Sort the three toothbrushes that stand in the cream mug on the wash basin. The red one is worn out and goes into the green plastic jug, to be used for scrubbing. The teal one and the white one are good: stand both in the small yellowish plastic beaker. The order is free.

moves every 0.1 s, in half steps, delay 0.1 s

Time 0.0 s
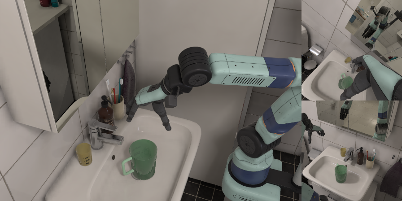C540 R500661416500600500406500534096t515488623i521606624m504606625r487607622l472604602e619628427

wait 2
Ri501500500r500489501l500498501
Ri502500500m501500500r500458494l502476507
Ri502500500m502500500r502437467l506446496
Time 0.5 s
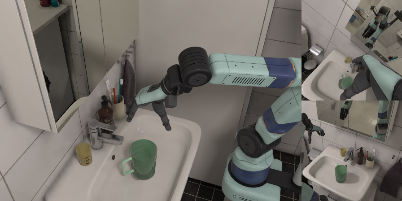C540 R500661416500600500406500534096t515488623i522605624m504606625r487599622l472602603e619628427

Rm502500500r503450448l507439468
Rl505462455
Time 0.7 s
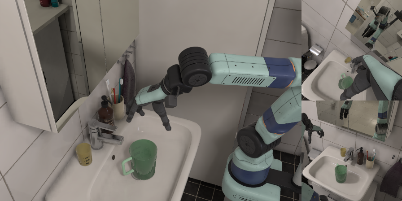C540 R500661416500600500406500534096t515488623i523605624m505606625r488550602l476562605e619628427

Rl501489465
Rl500500486
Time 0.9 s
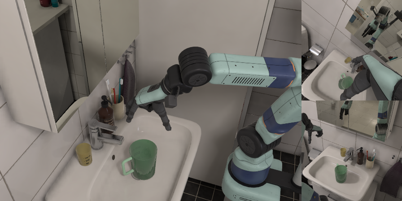C540 R500661416500600500406500534096t515488623i523606624m506606625r490540572l479537570e619628427

Rt500501500i501499500m500499500r500500495l500501494
R492504508496500501500t500512501i500485501m500488500
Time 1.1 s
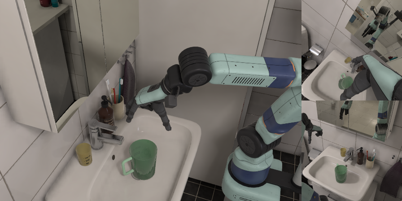C540 R500661416500600500406500534096t515488623i523605624m506606625r490540570l478538563e619628427

R481512522492500502500i500485501
R460526544483502507500t500514501i500487500m500488500
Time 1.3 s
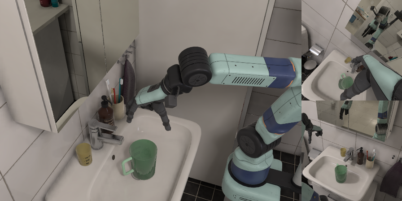C540 R499662417500600499406500534088t515495624i523596626m506599625r490540567l478539560e619628428

R443540567474502511500t500512500i500489500m500488500
R435548582466506513500t500513500i500488500m500488500
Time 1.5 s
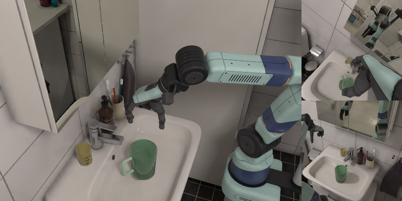C540 R495664420498600494406500534073t515502624i524589625m506593625r490540566l478539560e617627431

R440548584460508515500t500513500i500488500m500488500
R453540573458514513500t500512500i500488500m500488500
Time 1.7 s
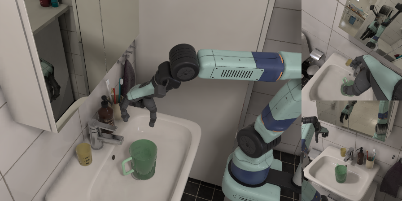C540 R489668427494598483407500536057t515510624i523581625m506584625r490540566l478539560e614625436

R468532558458518513500t500510500i500489500m500488500
R479526545458520511500t500509500i500495500m500489500
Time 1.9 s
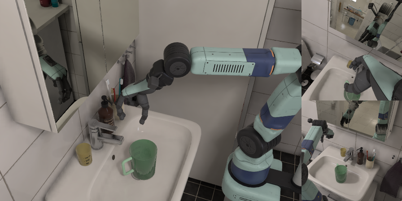C540 R485672433489595471408501539042t515518624i523573625m506577625r490540566l478539560e613625438

R488522539459522509500t500504500i500496500m500495500
R491520538459522509500t500503500m500496500
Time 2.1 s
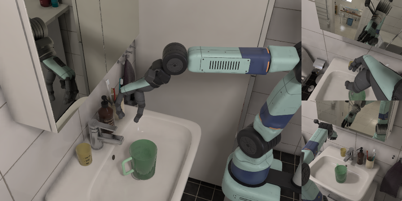C540 R483674437484590460411504545032t515523625i523569625m506570626r490540566l478539560e613624439

R494518533459522509500t500501500i500499500m500499500
R496518532457522509500t501509498i500495499m500494498r500501498l500500498
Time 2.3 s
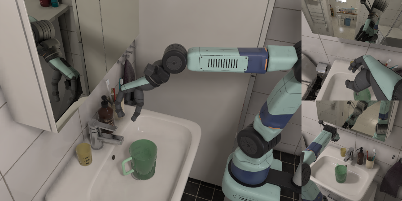C540 R482675439478584450414507550029t515524625i523568625m506568626r490540566l478539560e613624440

R498518532457522509500t500502500i500499500m500499500r500501500l500500499
R500522539466526511500t500508498i500496499m500496499r500500499l501500499
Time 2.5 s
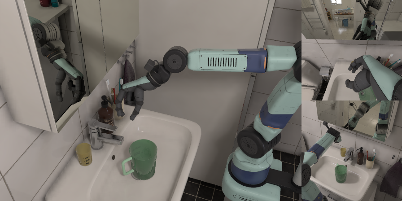C540 R482676442473576441417512554022t516528624i523566625m506566625r490540565l478539559e614624440

R503528549478534512500t499497501i500502501m500502501r500500501l501500501
R508534562489540513500i500502500
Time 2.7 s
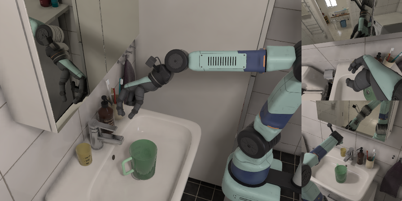C540 R481678445465569436421515559019t515530623i523565625m506565625r490540565l479539559e615625439

R511540572495544514500t500496501
R514544583497546513500e512508468
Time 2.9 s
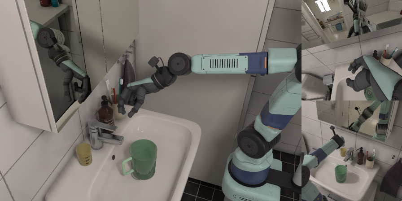C540 R482681450455565439428514568025t515527624i523567625m506567625r490540566l479539560e616625437

R517548593497548513500e505506474
R521554602497546513500e499502488
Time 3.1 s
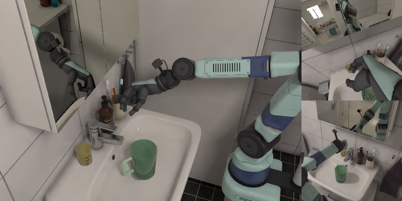C540 R482685458444563446438512577026t515526624i524567625m506567625r490540566l479539560e617626434

R525558609497546513500e494496510
R527558609497546513500
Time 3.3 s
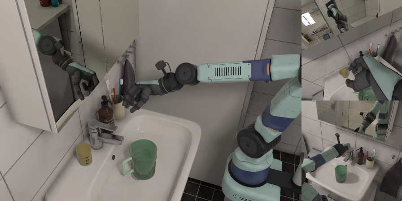C540 R484689468434559453449511585026t515526624i524567625m506567625r490540566l479539560e617626435

R528554604497546513500
R526552597497546513500
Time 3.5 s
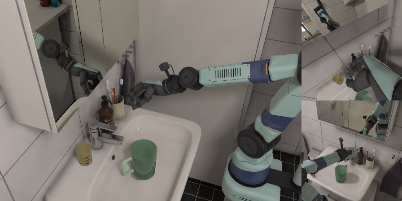C540 R486694478426556463461510592026t515526624i524567625m506567625r490540566l479539560e616625438

R526550590497546513500
R523548585498546515500
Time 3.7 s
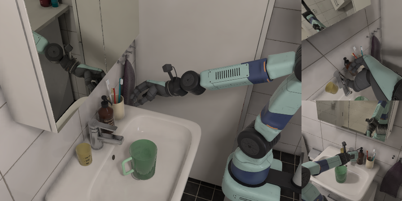C540 R488698486419553473473509596026t515526624i524567625m506567625r490540566l479539560e615624443

R522546583500546515500
R518544582500546515500
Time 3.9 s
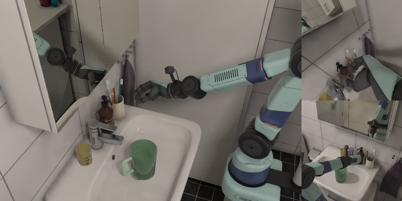C540 R490702494414549484487509599026t515526624i524567625m506567625r490540566l479539560e611623447

R513544579497546513500
R500542577497548513500
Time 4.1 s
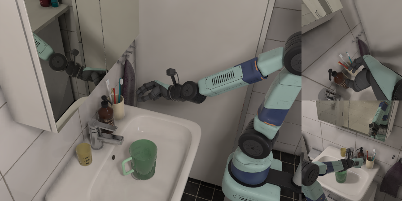C540 R491706502411545496500509600026t515526624i524567625m506567625r490540566l479539560e606623451

R488538570495548514500
R473534563497546513500
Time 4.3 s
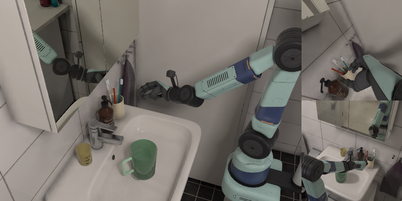C540 R491709509409541508514510599026t515526624i524567625m506567625r490540566l479539560e598622456

R462530558497546513500
R455526547499542513500
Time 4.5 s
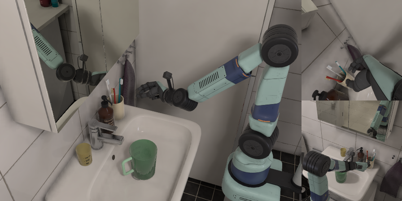C540 R489712515410538520527512596026t515526624i524567625m506567625r490540566l479539560e589623462

R452520536499536511500
R457514526498528509500e424520527
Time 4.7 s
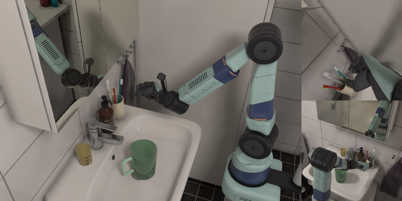C540 R485714520412535532538514591026t515526624i524567625m506567625r490540566l479539560e581625466

R463510518498520507500
R478506510499512504500
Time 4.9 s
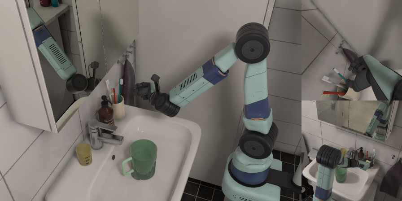C540 R481715522414533539545516588026t515526624i524567625m506567625r490540566l479539560e575627468

R489502505
hold
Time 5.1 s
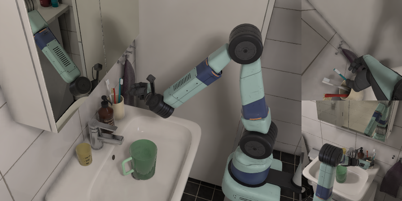C540 R479716523415532542548516586026t515526624i524567625m506567625r490540566l479539560e573627468

hold
hold
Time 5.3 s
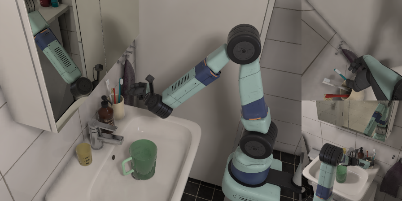C540 R479716523415532542548516586026t515526624i524567625m506567625r490540566l479539560e573627468

R488504507
R473510516501502502500
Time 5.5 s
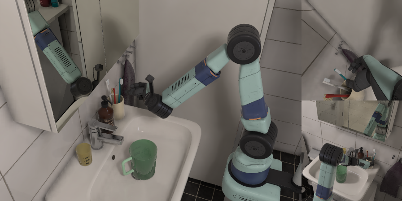C540 R479716523415531542548516586026t515526624i524567625m506567625r490540566l479539560e573627469

R458516522502502501500
R452516523
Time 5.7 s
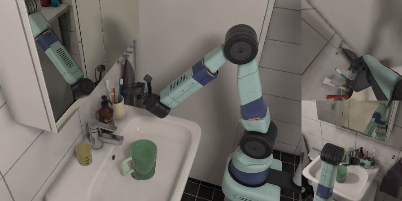C540 R475717525415531543549516586026t515526624i524567625m506567625r490540566l479539560e569629470

R456514522502500501500
R467512517
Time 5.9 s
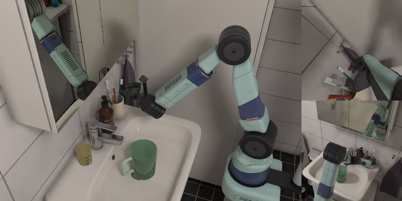C540 R471718527415530543549516586026t515526624i524567625m506567625r490540566l479539560e565631472

R482508511
hold
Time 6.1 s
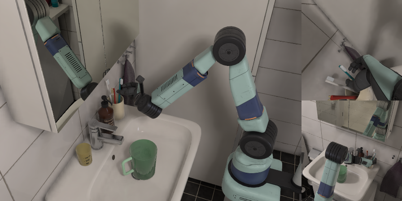C540 R469719529415530543549516586026t515526624i524567625m506567625r490540566l479539560e563632473

hold
hold
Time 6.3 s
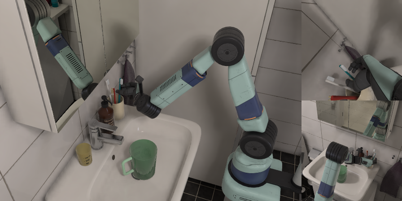C540 R469719529415530543549516586026t515526624i524567625m506567625r490540566l479539560e563632473

Rt500506500i500496500m500495500
hold
Ri500496500m500495500
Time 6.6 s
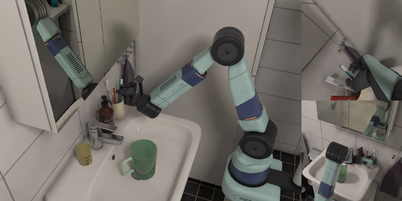C540 R469719529415530543549516586018t515530624i524564625m506563626r490540566l479539560e563632473

Rt500504500i500496500m500495500
Rt500504500i500496500m500495500
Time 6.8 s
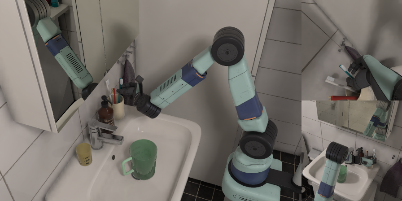C540 R469719529415530543549516586014t515532624i524562625m506561626r490540566l479539560e563632473

Rt500504500i500496500m500495500
Rt500504500i500496500m500494500
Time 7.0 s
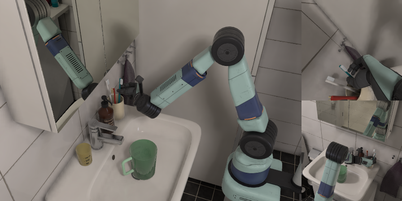C540 R469719529415530543549516586009t515535625i524560625m506558626r490540566l479539560e563632473

Rt499500500i500496500m500499499
Ri500495500m500500499
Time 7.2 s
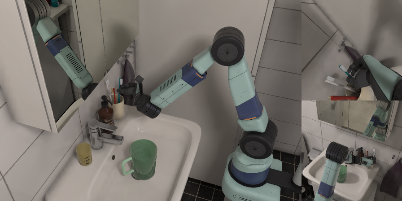C540 R469719529415530543549516586008t515534625i524558625m506557626r490540566l479539560e563632473

Rt500502499i500499500m500498499
Rt501509498i499499499m500495499r500500499l500500499
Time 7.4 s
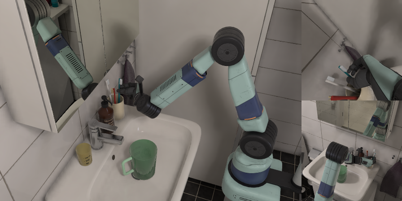C540 R469719529415530543549516586008t515534625i524557626m506557625r490540566l479539560e563632473

Rt501514496i499497498m500493498r500500497l500500498
Rt502517494i499494497m500492496l500500497
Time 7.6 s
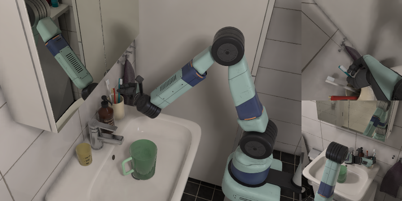C540 R469719529415530543549516586006t515536625i523558625m506556626r490540565l479539559e563632473

Rt501515495i499493497m499491496r500500497
Rr500500497l501501497
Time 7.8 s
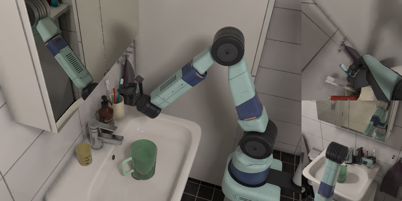C540 R469719529415530543549516586005t516537624i524557625m507556626r490540563l479539557e563632473

Rr500500497
Rr500500497l501501498
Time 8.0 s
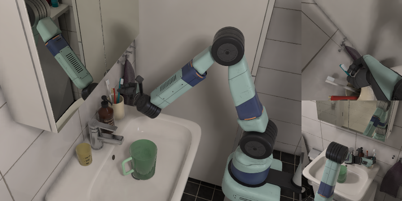C540 R469719529415530543549516586005t516536624i524557625m506556626r490540561l479540555e563632473

Ri499493498r500500497l500500498
R498496501
R498482501r500501497l500500498
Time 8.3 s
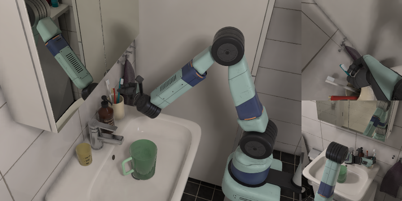C540 R469719529415530543549516586005t516536624i524557625m506556626r491540559l479540554e563632473

R500464500
R500442500
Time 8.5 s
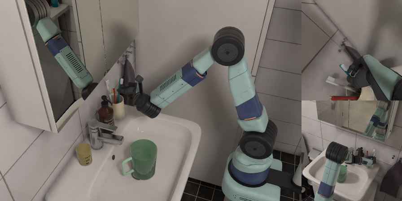C540 R469718529415530543549516586005t516536624i524557625m506556626r491541558l479540553e564631473

R500422500r499501499l500501499
R499404498
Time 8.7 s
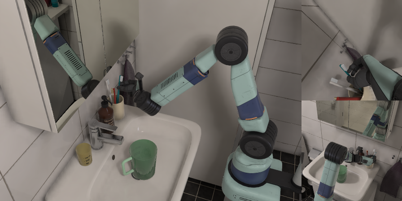C540 R469712529415530543549516586005t516536624i524557625m506556626r491541557l479540552e568629471

R507392496
R529394484502498499500r500501499l500501499
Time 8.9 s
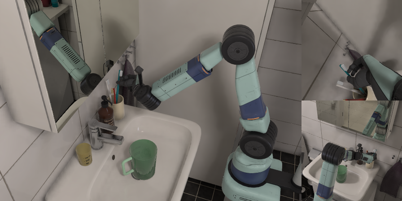C540 R469704529415530543549516586005t516536624i524557625m506556626r490542557l479541551e574627468

R554404471504494499500
R576420453503490497500
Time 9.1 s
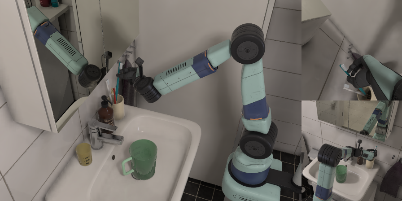C540 R471694527415530543548515586005t516536624i524557625m506556626r490542556l478542551e582624464

R581432439503488497500
R564446414505488497500
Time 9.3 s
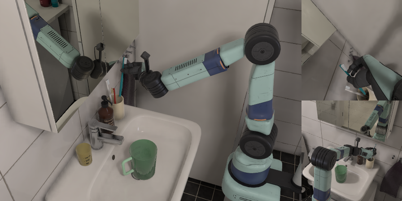C540 R478687523414530540546514588005t516536624i524557625m506556626r490543556l478542551e593623458

R538458395505488497500
R503474381505490497500
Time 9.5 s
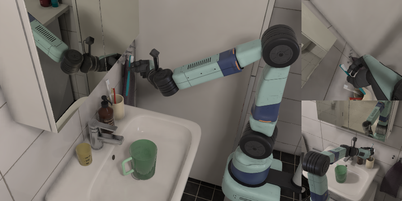C540 R484683515412530537542512590005t516536624i524557625m506556626r490543556l478542551e602622454

R480486379503490497500
R461496378503490497500
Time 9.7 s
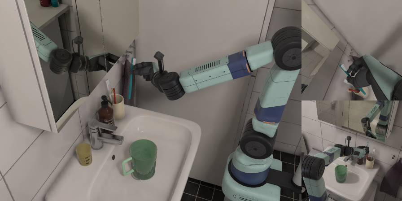C540 R484680505412531535540510591005t516536624i524557625m506556626r490543556l478542551e604622453

R455498378503490497500
R453500378505490497500
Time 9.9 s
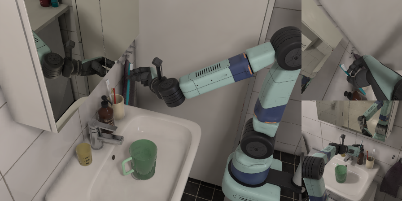C540 R481680494411531533537509592005t516536624i524557625m506556626r490543556l478542551e601622455

R453500378505490497500
R451502379503490497500
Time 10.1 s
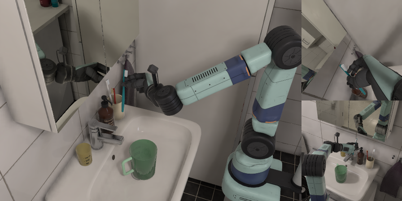C540 R476680483410532531535507594005t516536624i524557625m506556626r490543556l478542551e596622456

R447502382503488497500
R439510388503488497500
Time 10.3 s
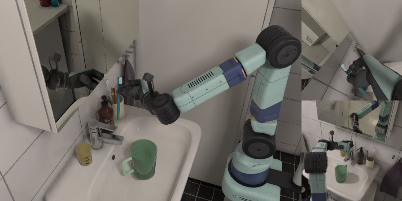C540 R472680472410532528532506595005t516536624i524557625m506556626r490543556l478542551e590623457

R429516397505486497500
R413530416505486497500t500514495m500491495
